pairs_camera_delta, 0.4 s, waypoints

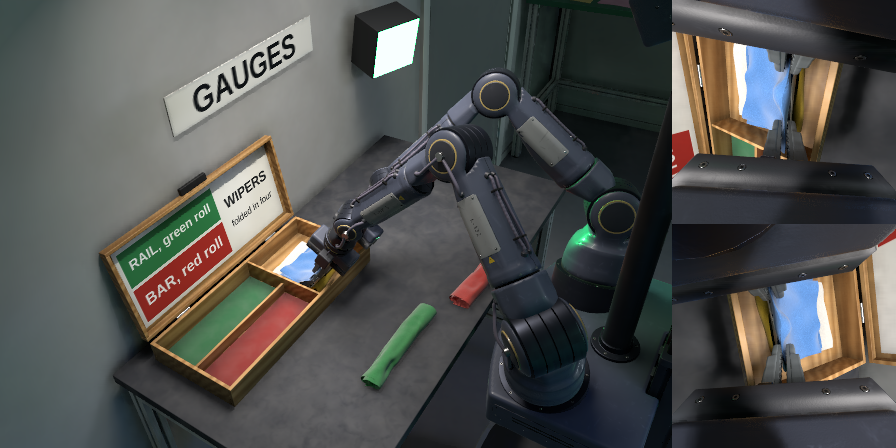R 6 64 1545, -49 66 57, -71 -68 18, 6. L -38 110 1492, -33 53 78, 75 65 -12, 7. Base. Camera 1068, -7 -79 -62

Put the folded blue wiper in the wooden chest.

R: position x=-4 y=+1 z=+6 grip=+2 | L: position x=-4 y=+1 z=+6 grip=+1 | base forward=+0 left=+0 turn_left=+0.0
